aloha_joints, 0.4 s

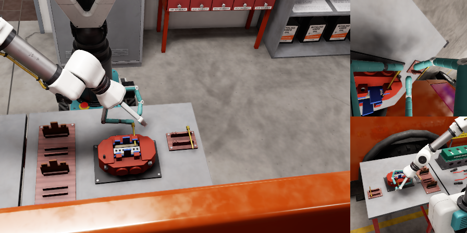R joints 138 15 -141 115 -45 8 140, 481 153 64, 5 57 -82, -5 82 57, 27, tips 0 -20 167, 17 9 168, -17 10 167. Torso joints 158. Camera 1238 41 1027, -62 18 -77, 16 98 10
[2.400, 0.257, -2.462, 2.015, -0.782, 0.148, 2.451, 0.15, 0.000, -0.020, 0.167, 0.017, 0.009, 0.168, -0.017, 0.010, 0.167, 0.158]

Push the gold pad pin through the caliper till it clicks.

[2.418, 0.235, -2.488, 1.981, -0.803, 0.106, 2.435, 0.15, 0.000, -0.020, 0.168, 0.017, 0.009, 0.168, -0.017, 0.010, 0.167, 0.158]
